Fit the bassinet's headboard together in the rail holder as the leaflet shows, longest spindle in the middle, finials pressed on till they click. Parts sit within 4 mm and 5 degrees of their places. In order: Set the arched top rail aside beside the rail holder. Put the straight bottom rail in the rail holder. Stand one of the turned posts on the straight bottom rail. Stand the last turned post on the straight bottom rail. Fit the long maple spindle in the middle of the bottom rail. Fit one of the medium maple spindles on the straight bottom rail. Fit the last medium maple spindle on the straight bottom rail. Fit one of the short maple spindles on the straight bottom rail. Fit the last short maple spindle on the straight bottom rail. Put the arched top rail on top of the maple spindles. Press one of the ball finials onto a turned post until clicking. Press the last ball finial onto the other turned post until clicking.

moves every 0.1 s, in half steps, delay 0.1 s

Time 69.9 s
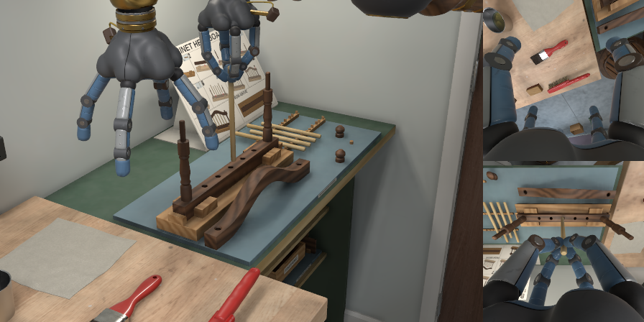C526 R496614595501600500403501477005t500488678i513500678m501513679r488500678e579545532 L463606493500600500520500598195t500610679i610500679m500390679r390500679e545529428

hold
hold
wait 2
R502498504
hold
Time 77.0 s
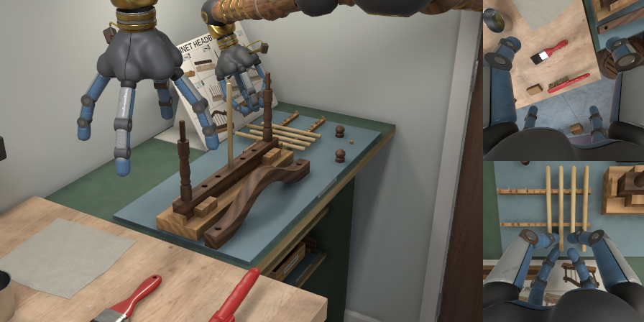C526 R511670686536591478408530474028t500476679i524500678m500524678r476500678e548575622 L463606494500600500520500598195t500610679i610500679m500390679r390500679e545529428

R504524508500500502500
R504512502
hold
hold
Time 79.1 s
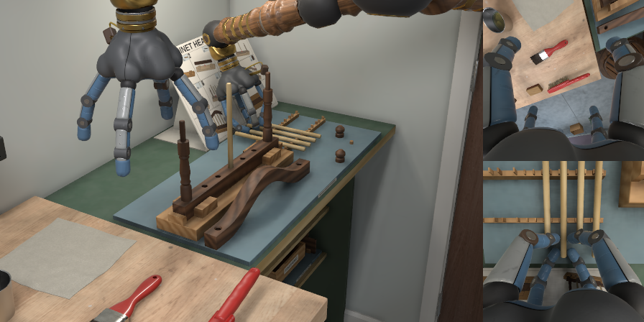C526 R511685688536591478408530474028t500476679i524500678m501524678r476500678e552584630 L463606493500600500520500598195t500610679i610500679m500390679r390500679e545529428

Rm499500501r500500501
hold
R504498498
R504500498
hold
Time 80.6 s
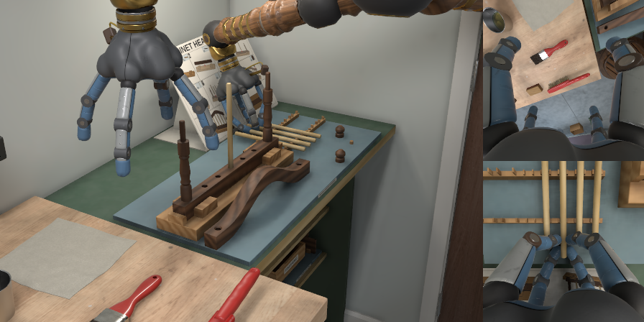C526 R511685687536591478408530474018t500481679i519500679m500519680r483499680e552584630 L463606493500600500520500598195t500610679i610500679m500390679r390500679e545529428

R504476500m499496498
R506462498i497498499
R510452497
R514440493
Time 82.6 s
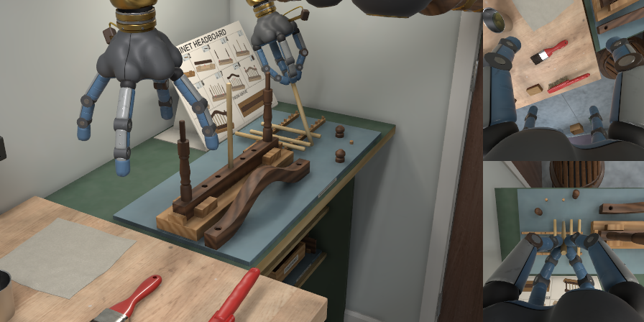C526 R536643671536591478408530474011t500484678i516500678m500515678r486500678e548563591 L463606494500600500520500598195t500610679i610500679m500390679r390500679e545529428

R504492502t500511494i484500491m500485491r516500491
R502484500t500519488i473500481m500473482r527500481e496476506
R498474492t500523484i467500475m500467475r533500475e496456502
R495462482500500502500m500468476e499458490
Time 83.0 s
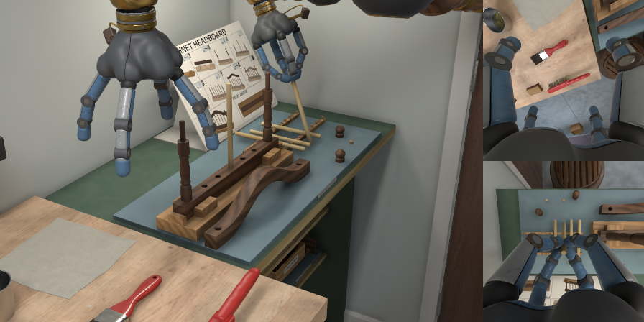C526 R536641671536591478408530474007t500486677i514500677m500513676r488500677e548560591 L463606493500600500520500598195t500610679i610500679m500390679r390500679e545529428

R492452464502500504500e506464466
R487448447504500506500
R478446429504500506500
R476450417504500506500
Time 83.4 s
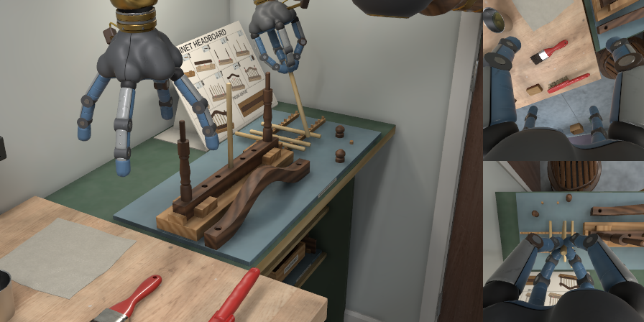C526 R534632664533592479407528474006t500487677i514500676m500512676r488500676e549551582 L463606494500600500520500598195t500610679i610500679m500390679r390500679e545529428

R473456413504500508500
R473458411504500508500
R473458411504500508500
R473458411504500508500
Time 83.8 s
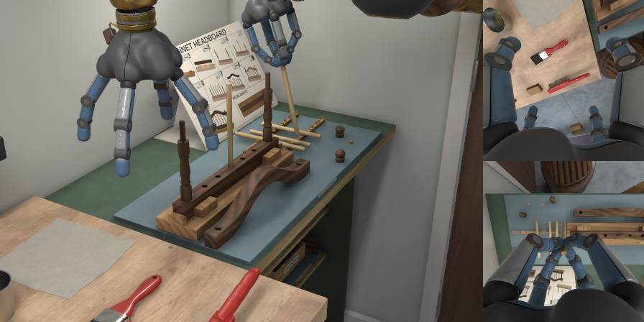C526 R527622645528595483406523475005t500487677i514500676m500512676r489500676e556544565 L463606493500600500520500598195t500610679i610500679m500390679r390500679e545529428

R473460409503500510500
R473464407503500510500
R471466407504500508500
R471470407504500508500
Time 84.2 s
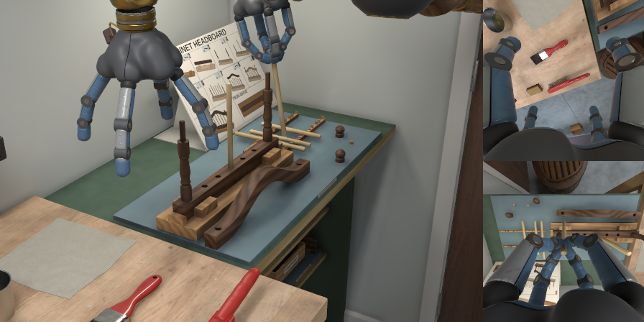C526 R520614624521597487404518476005t500487677i514500676m500512676r489500676e566538548 L463606493500600500520500598195t500610679i610500679m500390679r390500679e545529428

R471478405505500510500
R471484405505500510500
R469492405505500510500
R465498408505500510500
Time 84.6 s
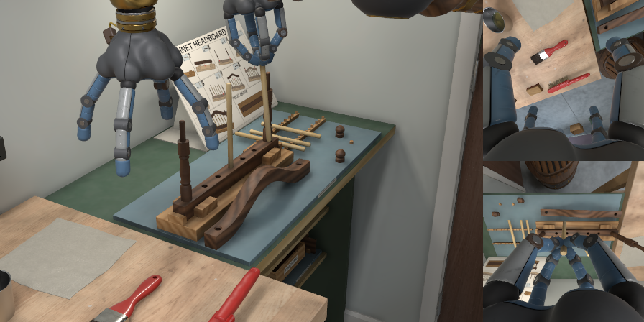C526 R513609603515599492404513477005t500487677i514500676m500512676r489500676e577536536 L463606493500600500520500598195t500610679i610500679m500390679r390500679e545529428

R456508420505500510500
R449516437505500512500
R444526457505500512500
R441532479505500512500
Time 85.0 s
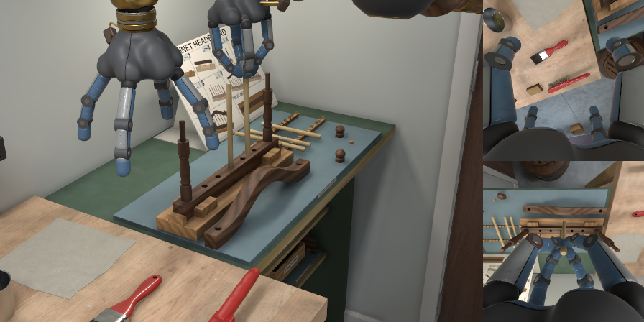C526 R503610585508600496403507477005t500487677i514500676m500512676r489500676e583539529 L463606493500600500520500598195t500610679i610500679m500390679r390500679e545529429

R448532499505500510500
R458526510502500508500
R475516513500500506500
R489508513
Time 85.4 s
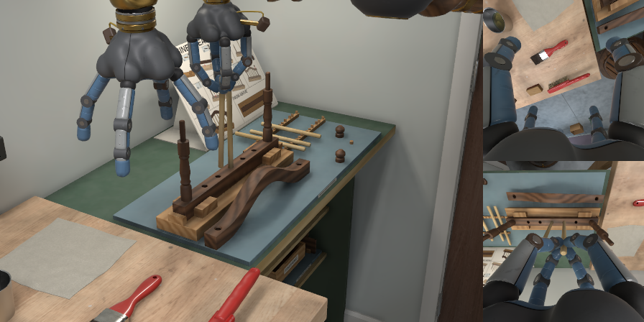C526 R490617583502600500403502477005t500487677i514500676m500512676r489500676e580545531 L463606494500600500520500598195t500610679i610500679m500390679r390500679e545529429

R496502506
R502500504500500502500
hold
R502498502500500502500
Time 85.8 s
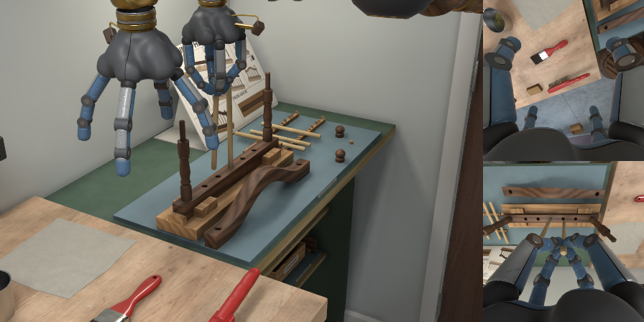C526 R488618584501600500403501478005t500487677i514500676m500512676r489500676e579545532 L463606493500600500520500598195t500610679i610500679m500390679r390500679e545529428

R502498502
R504500502
R506502502
R508504502
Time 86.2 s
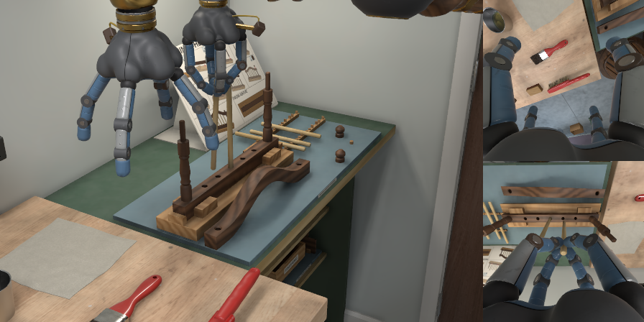C526 R488619584500600500403500478005t500487677i514500676m500512676r489500676e579545532 L463606493500600500520500598195t500610679i610500679m500390679r390500679e545529428

R510506501
R510508503
R510508503
R510506501
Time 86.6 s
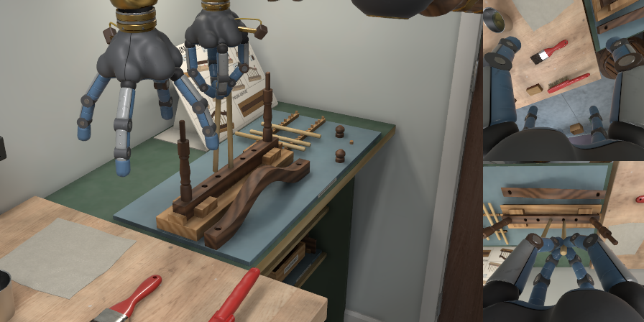C526 R490620584500600500403500478005t500487677i514500676m500512676r489500676e580546531 L463606493500600500520500598195t500610679i610500679m500390679r390500679e545529428

R508504502
R504504502
R502508502
R502512502
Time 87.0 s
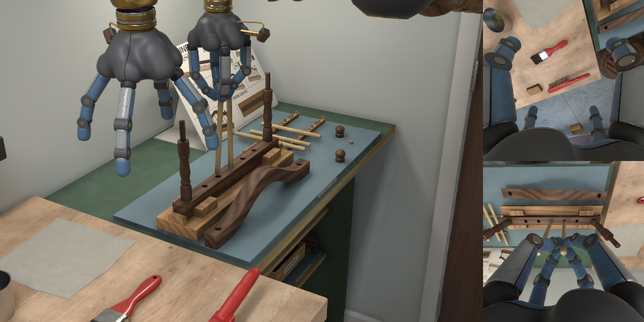C526 R491622584500600500403500478005t500487677i514500676m500512676r489500676e581547530 L463606493500600500520500598195t500610679i610500679m500390679r390500679e545529428

R500516502i469501477
R496520504
R492524506
R490522509
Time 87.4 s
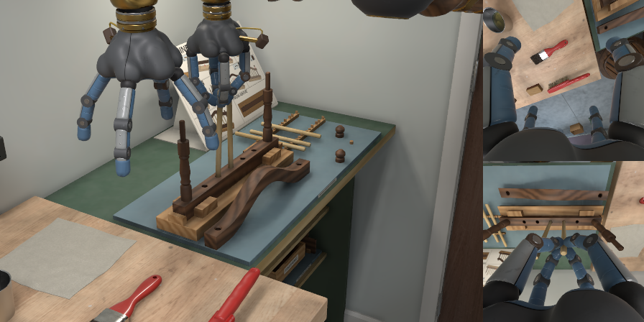C526 R490626584500600500403500478005t500487677i514500676m500512676r489500676e580549531 L463606493500600500520500598195t500610679i610500679m500390679r390500679e545529428

R492516506
R496508504
hold
hold
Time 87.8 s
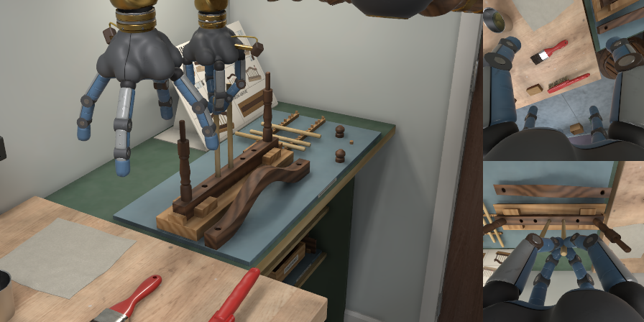C526 R488629585500600500403500478005t500487677i514500676m500512676r488500676e578551533 L463606493500600500520500598195t500610679i610500679m500390679r390500679e545529428

hold
Rt500516489i476500484m500475483r525500483
Rt500506497i491500495m500491495r509500495
Rt500499500i501500500m500501500r499500500
Rt500499500i501500500m500501500
Rt500498499i501500499m500501499r499500499
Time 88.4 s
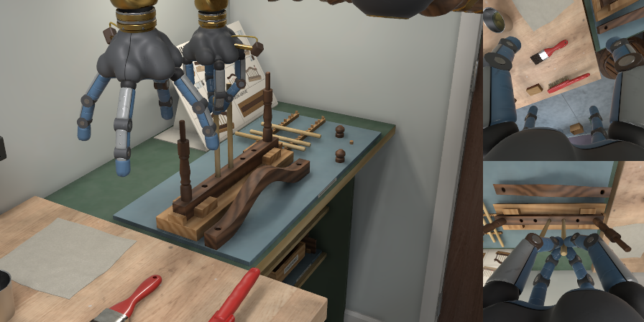C526 R488629585500600500403500478009t500486677i515500677m500514677r487500677e578551533 L463606493500600500520500598195t500610679i610500679m500390679r390500679e545529429

Rt500498499i502500499m500502499r498500499
Rt500495500i505500500m500505500r494500500
Rt500493502i508500502m500508502r491500502
Ri506500502
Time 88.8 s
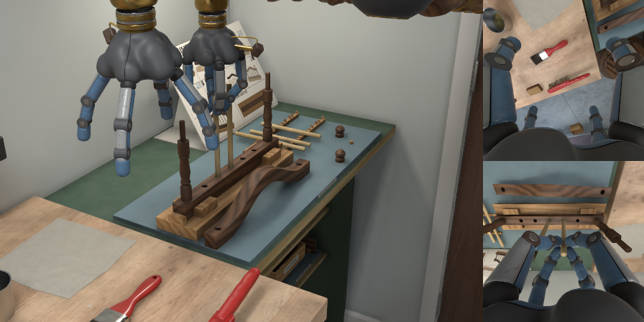C526 R488630585500600500403500478016t500482677i519500676m500517676r483500676e578551533 L463606493500600500520500598195t500610679i610500679m500390679r390500679e545529428

hold
Rt500498501i501500501m500502501
R502492502
R502484502
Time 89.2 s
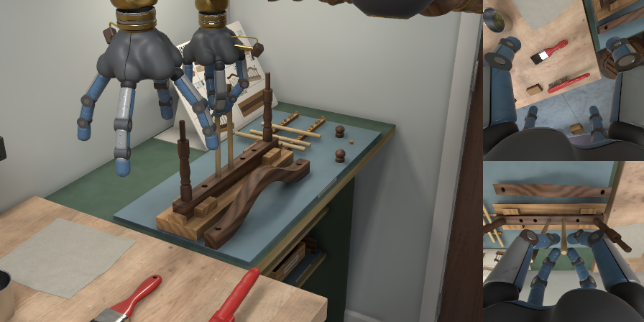C526 R488629585500600500403500478026t500477679i523500678m500523678r477500678e578551533 L463606493500600500520500598195t500610679i610500679m500390679r390500679e545529428

R504470502
R504456504m500501500
R505440510
R505430520500500498500
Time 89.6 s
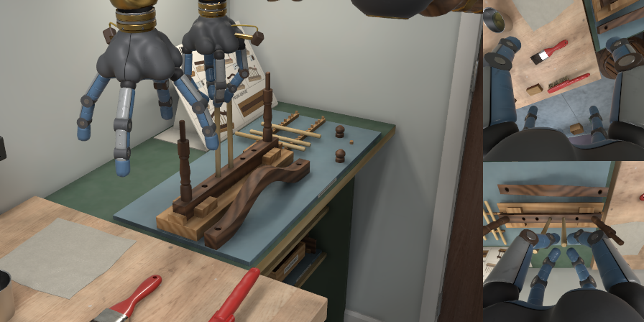C526 R488622585500600500403500478027t500476679i524500679m500523679r477500678e579548532 L463606493500600500520500598195t500610679i610500679m500390679r390500679e545529428

R508426538498500496500
R509430554496500494500
R514442571496500492500
R514456583495500490500
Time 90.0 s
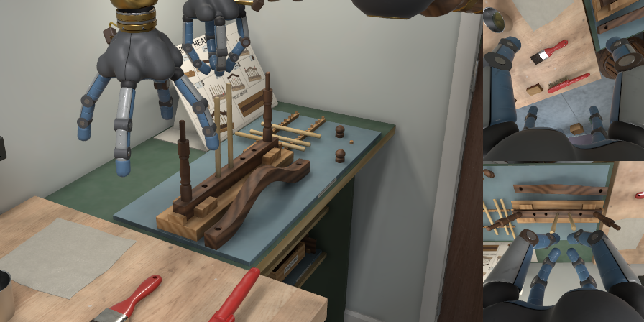C526 R489607594503600498403502477028t500476679i524500679m500524679r477500678e575539536 L463606493500600500520500598195t500610679i610500679m500390679r390500679e545529428

R515476591493500490500
R517496593493500490500
R517522591493500490500
R517542587493500488500
